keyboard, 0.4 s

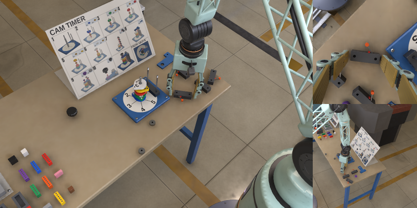R 164 1032 836, 0 100 0, -99 0 13, 88. Camera 1860, 4 80 59, 100 -5 0

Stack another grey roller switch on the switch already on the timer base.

> x25
